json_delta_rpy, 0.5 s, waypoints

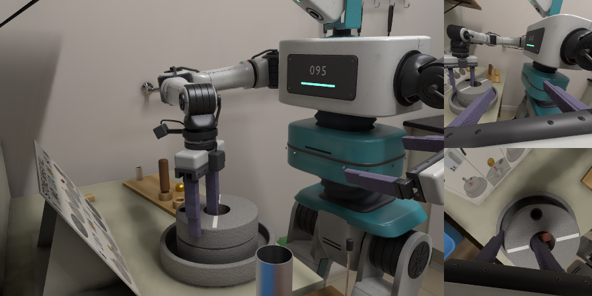R 461 -23 108, 0 0 -100, -88 -48 0, 70. L 247 236 264, -25 -95 -17, -93 19 30, 128. Base. Camera 858 605 476, -56 -78 -27, -81 59 -3

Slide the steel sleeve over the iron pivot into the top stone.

{"right": {"position": {"x": -3.6, "y": -24.4, "z": 96.4}, "rotation": {"roll": -2.9, "pitch": -1.5, "yaw": 4.9}}, "left": {"position": {"x": -0.2, "y": 0.1, "z": 0.5}}, "base": {"forward": 0.1, "left": 0.0, "turn_left": 0.0}}
